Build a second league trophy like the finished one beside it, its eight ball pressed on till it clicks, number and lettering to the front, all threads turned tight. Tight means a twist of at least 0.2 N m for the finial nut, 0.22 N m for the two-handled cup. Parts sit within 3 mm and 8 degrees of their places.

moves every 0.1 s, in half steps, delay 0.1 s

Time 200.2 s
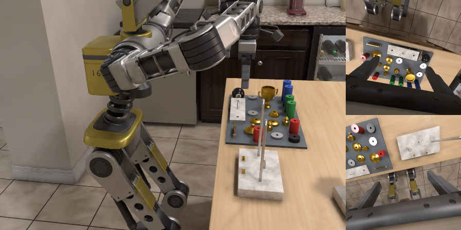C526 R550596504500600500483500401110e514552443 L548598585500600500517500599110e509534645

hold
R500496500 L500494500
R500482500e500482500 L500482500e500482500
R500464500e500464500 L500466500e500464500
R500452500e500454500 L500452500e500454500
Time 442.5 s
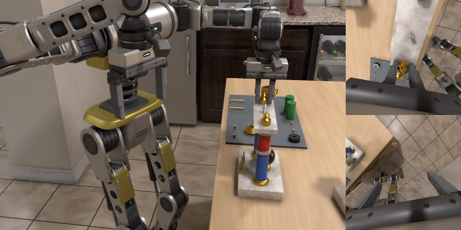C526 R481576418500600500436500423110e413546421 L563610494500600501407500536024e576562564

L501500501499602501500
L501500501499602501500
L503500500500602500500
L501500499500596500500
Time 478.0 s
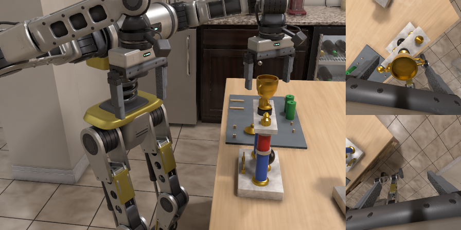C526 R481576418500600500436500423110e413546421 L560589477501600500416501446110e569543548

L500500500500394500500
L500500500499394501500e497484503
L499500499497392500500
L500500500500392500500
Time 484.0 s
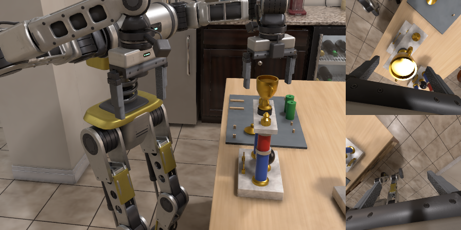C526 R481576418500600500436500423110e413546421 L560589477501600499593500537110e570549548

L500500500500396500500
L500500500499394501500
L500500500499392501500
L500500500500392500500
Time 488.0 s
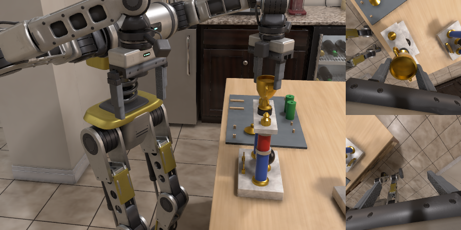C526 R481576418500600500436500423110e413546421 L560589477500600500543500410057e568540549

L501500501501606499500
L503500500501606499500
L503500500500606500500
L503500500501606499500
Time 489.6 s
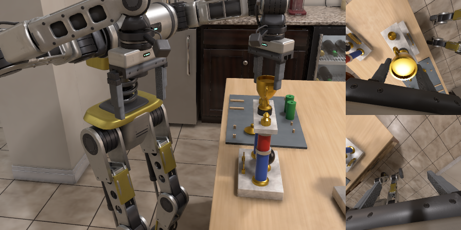C526 R481576418500600500436500423110e413546421 L560589477501600500457500590057e570547548

L501500499499606499500
L501500499499606499500
L500500500499608499500
L500500500500608500500
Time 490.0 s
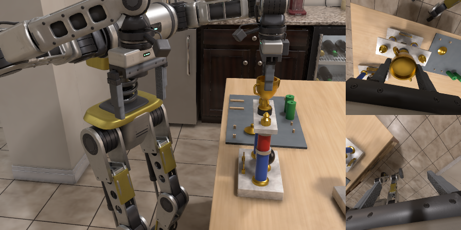C526 R481576418500600500436500423110e413546421 L560589477501600500534500594057e570548548

L500500500500606500500
L500500500500606500500
L500500500500606500500
L500500500500600500500
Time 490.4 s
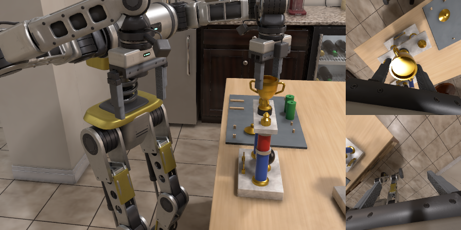C526 R481576418500600500436500423110e413546421 L560589477500600499590500543057e570550547

L500500500500564500500
hold
hold
hold
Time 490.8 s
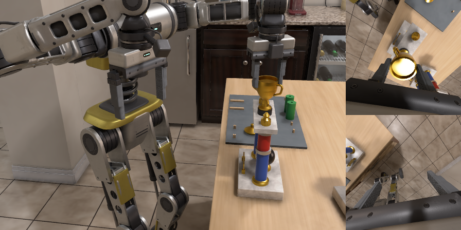C526 R481576418500600500436500423110e413546421 L560589477500600499599500516057e570550547

L501500501501500499540
L501500501501500499540
L500500500500500500540
L499500499500500500517
hold
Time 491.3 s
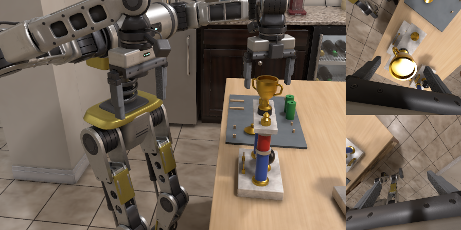C526 R481576418500600500436500423110e413546421 L560589477500600499599500516110e570550547

hold
L500500500500476500500
L500500500500436500500
L500500500499406501500
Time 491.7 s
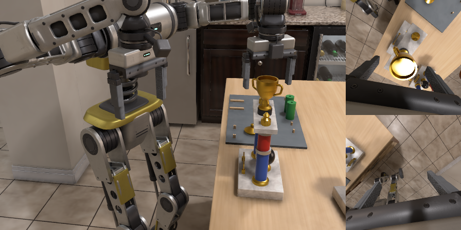C526 R481576418500600500436500423110e413546421 L560590477501600500596499529110e570550547

L500500500499396501500
L501500501500396500500
L500500500500396500500e499488501
L500500500500394500500
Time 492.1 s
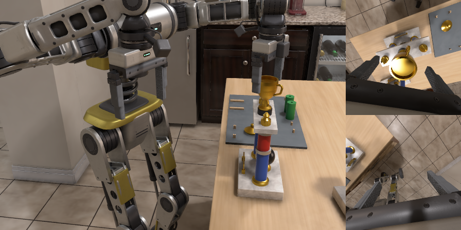C526 R481576418500600500436500423110e413546421 L560590477501600500550500586110e570548547

L500500500500394500500
L500500500497396500500
L500500500497396500500
L500500500500394500500
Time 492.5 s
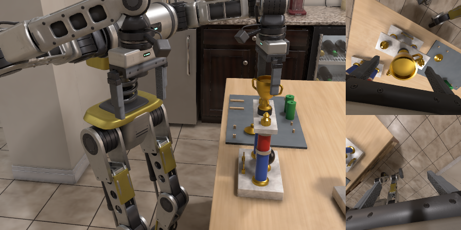C526 R481576418500600500436500423110e413546421 L560590477501600499475501597110e570547548

L500500500500394500500
L500500500500396500500
L501500501499396501500
L500500500499396501500
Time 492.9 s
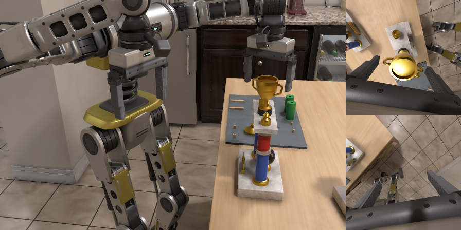C526 R481576418500600500436500423110e413546421 L560590477501600500414501552110e570546548

L500500500500394500500
L500500500500394500500e497486500
L500500500500396500500
L500498500499396499500
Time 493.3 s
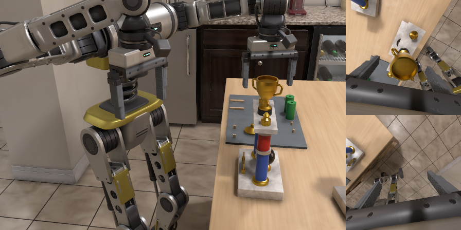C526 R481576418500600500436500423110e413546421 L560590477501600500403501477110e569544548

L500500500500396500500
L500500500499396501500
L500500500499394501500
L500500500500394500500
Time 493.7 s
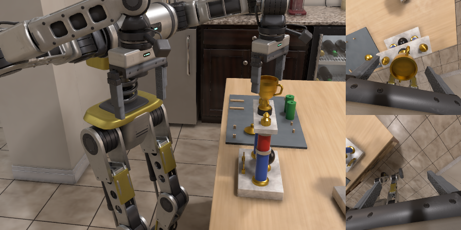C526 R481576418500600500436500423110e413546421 L560590477500600500447500415110e569543548

L500500500500396500500
L499500499500420500500
L500500500500460500500
L500500500500488500500
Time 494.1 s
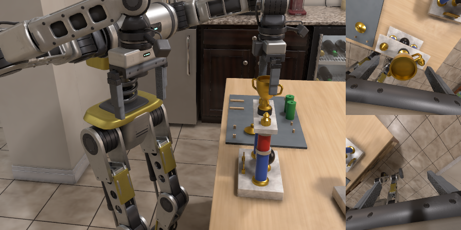C526 R481576418500600500436500423110e413546421 L560590477500600500509500400110e569541548

hold
hold
L500500500500502500460
L500500500500502500460
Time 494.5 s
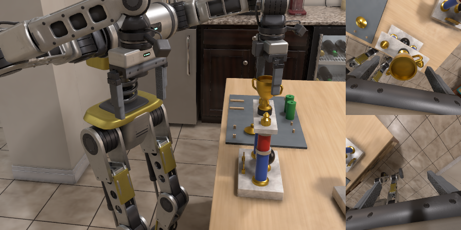C526 R481576418500600500436500423110e413546421 L560590477500600500511500401110e569541548

L500500500500500500460
L500500500500500500484
hold
hold
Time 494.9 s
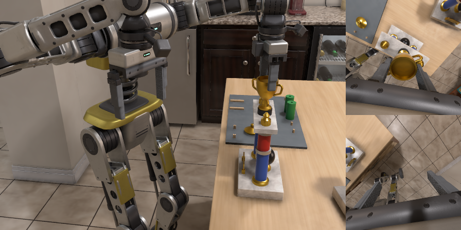C526 R481576418500600500436500423110e413546421 L560590477500600500510500401057e569541548

L500500500500524500500
L500500500500568500496
L500500500500600500500
L500500500500610500500
